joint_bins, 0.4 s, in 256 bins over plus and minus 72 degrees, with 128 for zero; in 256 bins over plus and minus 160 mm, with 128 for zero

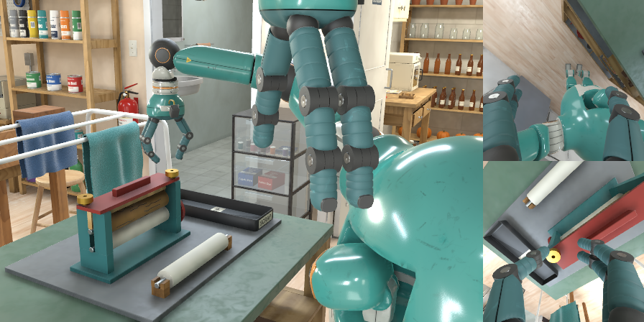R joints 106 117 -92 80 -75 99 154, 302 -650 1103, 0 1 -100, 98 19 1, 43, tips 0 -31 145, 12 29 146, -12 29 147. L joints 143 73 -79 96 -44 115 -25, 316 195 1325, 0 0 -100, 0 -100 0, 126, tips 0 75 145, 12 -74 147, -12 -74 147. Torso joints 476. Base. Camera 449 521 1416, -26 -93 -27, -96 27 1

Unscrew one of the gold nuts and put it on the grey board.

123 128 126 114 128 125 125 89 128 128 128 128 128 128 128 128 128 128 128 128 128 128 128 128 255 128 128 128 128 128 128 128 128 128 128 128 128 128
